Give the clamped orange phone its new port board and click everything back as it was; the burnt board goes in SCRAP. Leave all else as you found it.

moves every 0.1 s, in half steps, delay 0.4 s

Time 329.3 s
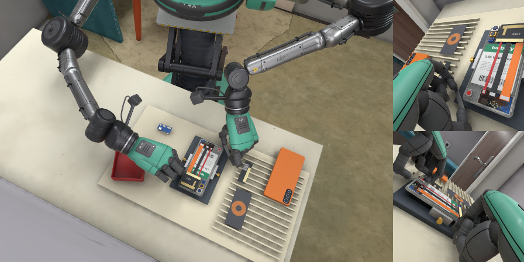C564 R493672306546586478578449464000t521544581i517550625m506544574r490540567l477539560e409652395 L525676318487599492465503594020t516478606i517430607m506456568r490459561l478460555e599606376

Li500502500
Lt500501500i500501500
L501506499i500499500
L501502499t500501500
L501500499
hold
Li500499500
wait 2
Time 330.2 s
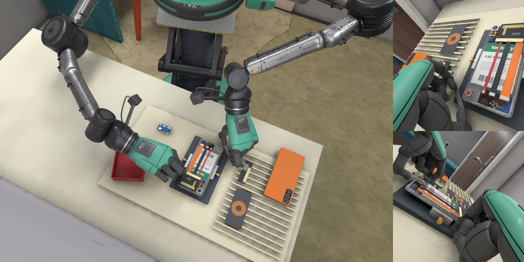C564 R493673306546586478578449464000t521544581i517550625m506544574r490540567l477539560e409652395 L525676318487599493465502594021t517479606i517430607m506456568r490459561l478460555e599606376

Lt500501500i500499500
Lt499503500i499495500
hold
Li499496500
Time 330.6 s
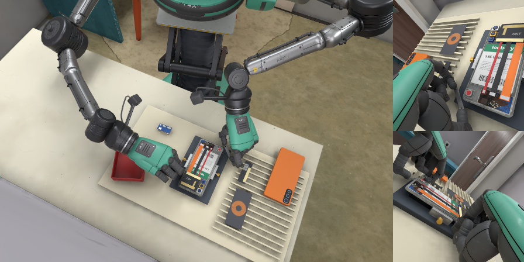C564 R493672306546586478578449464000t521544581i517550625m506544574r490540567l477539560e409652395 L525676318487599493465502594022t517479606i517429607m506456568r490459561l478460555e599606376

Lt500501500
L500498497
L500494497
L500490497i500501500
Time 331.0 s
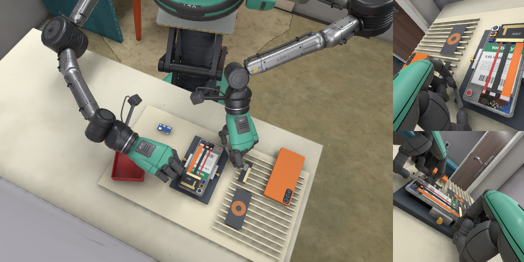C564 R493672306546586478578449464000t521544581i517550625m506544574r490540567l477539560e409652395 L525676318487599493465502594027t516482606i516424607m506456568r490459561l478460555e599606376

L500488497
L500486497
L501484499i500501500
L501482499
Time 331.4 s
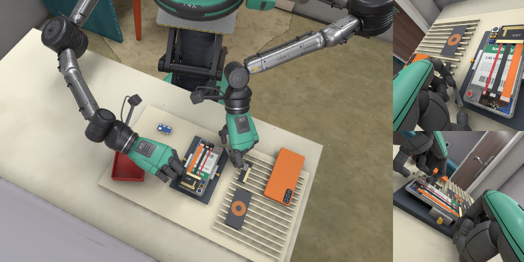C564 R493672306546586478578449464000t521544581i517550625m506544574r490540567l477539560e409652395 L525675318487599493465502594028t516482606i516423607m506456568r490459561l478460555e599606377

L500482497
L500488497i500501500
hold
hold
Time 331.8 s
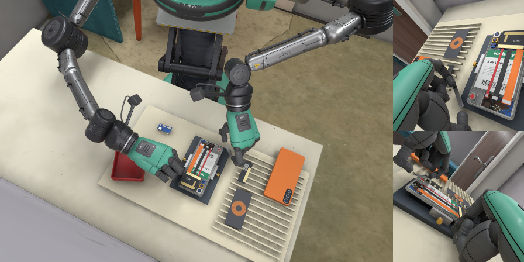C564 R493672306546586478578449464000t521544581i517550625m506544574r490540567l477539560e409652395 L525671318487599492465503594027t516482606i516425607m506456568r490459561l478460555e599605377

hold
L501506499t501496500i500503501m500500506r500501505l501501504
L501510499t500498500i500502500
Ri499505501 L500516497t501491498i501509497m500500502r500500502l500500501
